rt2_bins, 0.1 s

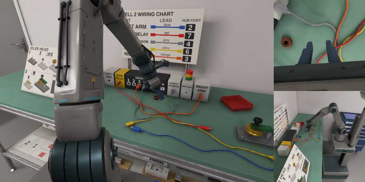R 565 -64 81, 23 -36 -91, -86 -51 -1, 29. Base. Camera -127 -187 468, 84 30 -46, 32 -95 -2

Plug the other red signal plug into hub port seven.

0 120 111 127 128 129 115 187 128 128 128
